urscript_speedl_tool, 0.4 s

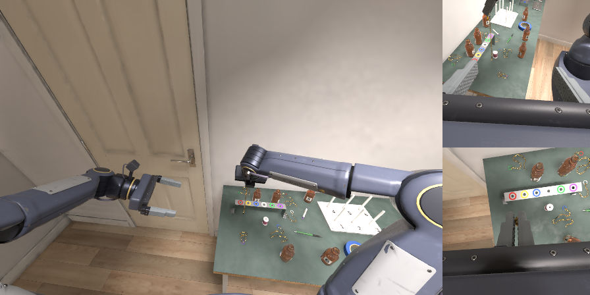R 114 477 430, 7 89 44, 99 0 -16, 4. L -155 421 309, 91 40 6, 10 -7 -99, 110. Base. Camera 1608, 0 57 82, 100 0 0

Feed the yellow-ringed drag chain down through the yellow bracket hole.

speedl(in_tool([0.121, 0.044, 0.071, -0.01, 0.07, -0.01]), a=5) # right
rq_move(255) # right
speedl(in_tool([0.000, -0.001, 0.001, 0.00, 0.00, 0.00]), a=5) # left
rq_move(0) # left
set_base([0.000, 0.000, 0.000])
